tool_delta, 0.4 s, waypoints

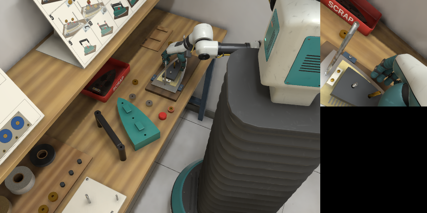R 69 967 972, -1 100 -2, -90 0 44, 62, tips 15 8 125, 21 85 126, 4 85 126, -12 86 121, -28 88 110. Base. Camera 1035, 1 79 61, 100 -1 0

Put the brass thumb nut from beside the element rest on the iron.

R501502498500500500499t500500500i500500500m500501500r500500500l500499500 B500500500
